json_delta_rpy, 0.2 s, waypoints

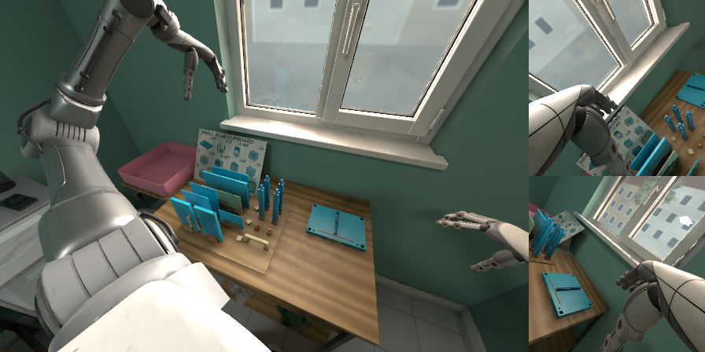R 644 -165 263, 23 35 -91, 50 75 42, 104, tips 9 -10 133, 25 112 135, 6 113 135, -11 113 131. L 424 556 563, 0 0 -100, -100 0 0, 104, tips 9 10 133, 25 -112 135, 7 -113 135, -11 -113 131. Base. Head 42 39. Camera 118 58 702, 58 51 -64, 66 -75 0

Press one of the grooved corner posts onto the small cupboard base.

{"right": {"position": {"x": -0.2, "y": 0.6, "z": 0.0}, "thumb": {"thumb_x": 0.0, "thumb_y": 0.2, "thumb_z": 0.1}, "index": {"index_x": 0.0, "index_y": -0.2, "index_z": 0.1}, "middle": {"middle_x": 0.1, "middle_y": -0.1, "middle_z": 0.0}, "ring": {"ring_x": 0.0, "ring_y": -0.2, "ring_z": 0.1}}, "left": {"position": {"x": 0.0, "y": 0.1, "z": -0.5}, "rotation": {"roll": 0.1, "pitch": -0.1, "yaw": 0.0}, "grip": 0.83, "index": {"index_x": -5.8, "index_y": 0.0, "index_z": 0.0}, "middle": {"middle_x": -1.6, "middle_y": 45.2, "middle_z": -18.0}, "ring": {"ring_x": -1.0, "ring_y": 42.4, "ring_z": -9.5}}}
